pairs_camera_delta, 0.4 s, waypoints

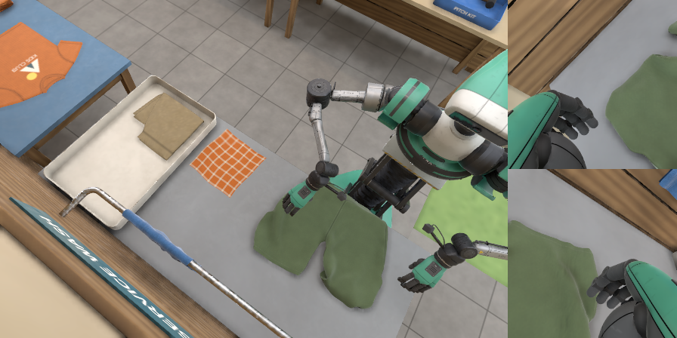R 173 150 1144, -5 41 91, -77 57 -30, 52, tips 14 13 125, 21 80 125, 4 80 125, -13 81 122, -27 83 109. L 550 376 1040, -10 44 89, 72 -59 37, 51, tips 15 -14 125, 21 -80 125, 4 -80 126, -13 -81 122, -28 -83 109. Base. Camera 1234, 6 -41 -91

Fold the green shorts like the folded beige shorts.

R: position x=-80 y=+45 z=+7 rotation rx=-1.6 ry=+10.3 rz=+23.4 grip=+1 thumb thumb_x=+0 thumb_y=+0 thumb_z=+0 index index_x=+0 index_y=+0 index_z=+0 middle middle_x=+0 middle_y=+0 middle_z=+0 ring ring_x=+0 ring_y=+0 ring_z=+0 little little_x=+0 little_y=-1 little_z=+0 | L: position x=+0 y=+0 z=+0 grip=+1 thumb thumb_x=+0 thumb_y=+0 thumb_z=+0 index index_x=+0 index_y=+0 index_z=+0 middle middle_x=+0 middle_y=+1 middle_z=+0 ring ring_x=+0 ring_y=+0 ring_z=+0 little little_x=+0 little_y=+0 little_z=+0 | base forward=+0 left=+0 turn_left=+0.0
